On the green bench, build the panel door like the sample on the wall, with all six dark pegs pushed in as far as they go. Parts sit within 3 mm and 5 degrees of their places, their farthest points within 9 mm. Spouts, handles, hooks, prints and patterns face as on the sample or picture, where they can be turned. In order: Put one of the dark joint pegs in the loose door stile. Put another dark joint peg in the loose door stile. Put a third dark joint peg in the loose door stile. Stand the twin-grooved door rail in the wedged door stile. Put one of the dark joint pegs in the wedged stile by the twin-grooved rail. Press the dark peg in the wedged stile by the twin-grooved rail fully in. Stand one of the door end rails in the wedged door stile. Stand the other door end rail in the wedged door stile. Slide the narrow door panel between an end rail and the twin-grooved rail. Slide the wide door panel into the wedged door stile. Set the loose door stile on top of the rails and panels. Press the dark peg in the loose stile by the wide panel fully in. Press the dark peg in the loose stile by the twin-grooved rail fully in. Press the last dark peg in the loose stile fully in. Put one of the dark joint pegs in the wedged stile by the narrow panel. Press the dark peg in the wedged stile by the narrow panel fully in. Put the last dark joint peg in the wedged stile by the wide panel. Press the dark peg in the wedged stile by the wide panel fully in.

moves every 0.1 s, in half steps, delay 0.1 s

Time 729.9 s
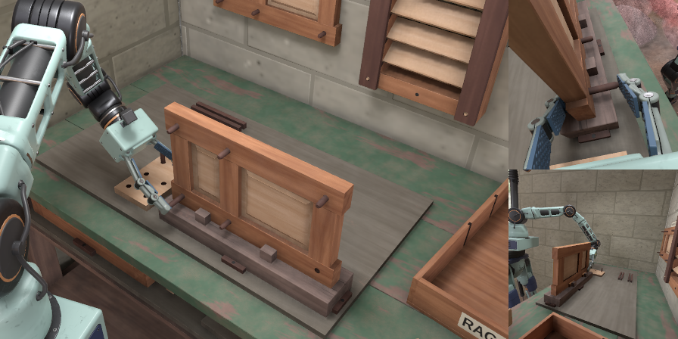C539 R465698473565558450439501421070e429598445

R506498508498500501460
R505500504498500501460
R504500502500500500460
R504500502500500500460
R504500502500500500460
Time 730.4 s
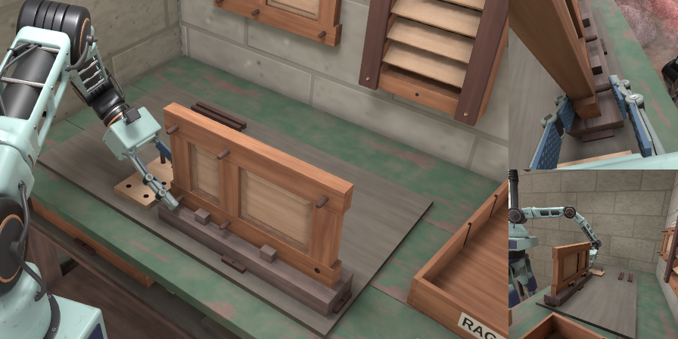C539 R466698475564558450439500421052e430599446

hold
R503500500500500500515
hold
hold
hold
R498500501
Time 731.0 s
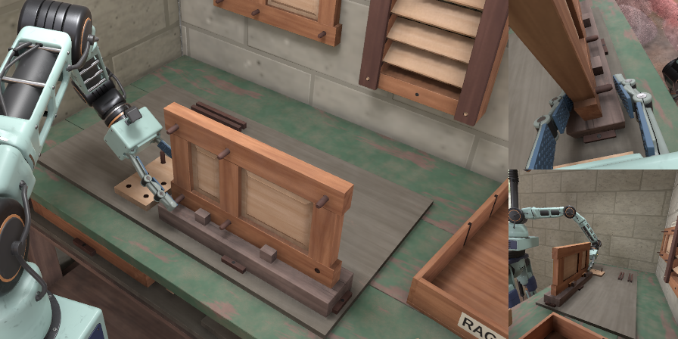C539 R467698475564558450439500421067e430599446

R492494506
R486488511
R475478520
R465468527
R458464535501502502500
